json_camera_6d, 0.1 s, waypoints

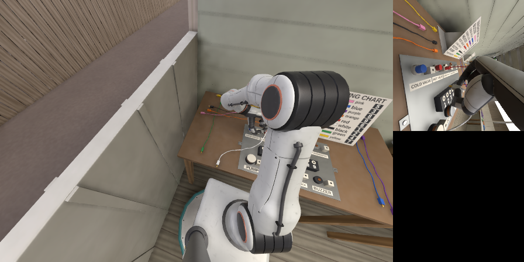R 381 11 751, 36 86 36, 92 -38 1, 0, tips 24 50 154, 26 79 157, 9 64 89, -15 60 80, -31 59 73. Base. Head 22 56. Camera 751, 0 -55 -83
{"arm": {"position": [0.381, 0.011, 0.751], "rotation": [-0.149, -0.328, 0.933, 0.923, -0.385, 0.012], "gripper": 0.000, "thumb": [0.024, 0.050, 0.154], "index": [0.026, 0.079, 0.157], "middle": [0.009, 0.064, 0.089], "ring": [-0.015, 0.060, 0.080], "little": [-0.031, 0.059, 0.073]}, "base": [0.000, 0.000, 0.000], "head": [0.381, 0.984]}

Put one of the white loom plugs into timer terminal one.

{"arm": {"position": [0.401, 0.058, 0.732], "rotation": [-0.156, -0.131, 0.979, 0.923, -0.372, 0.098], "gripper": 0.000, "thumb": [0.029, 0.076, 0.139], "index": [0.032, 0.052, 0.139], "middle": [0.009, 0.064, 0.089], "ring": [-0.015, 0.060, 0.079], "little": [-0.030, 0.059, 0.073]}, "base": [0.000, 0.000, 0.001], "head": [0.381, 0.984]}
